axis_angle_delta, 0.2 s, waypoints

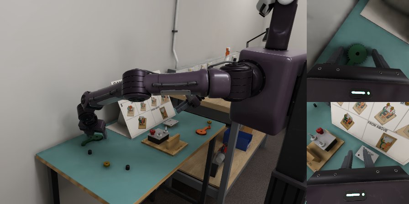R 509 -68 113, 50 57 -65, 76 -65 1, 28. L 674 341 20, 34 -46 -82, -80 -60 0, 78. Base. Camera -265 914 604, 66 -67 -35, -69 -72 6

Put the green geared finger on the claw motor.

right position: 0.0 0.0 0.0
left position: 0.0 0.0 0.0; rotation: -0.06 0.15 0.99 0.5; gripper: 4.6
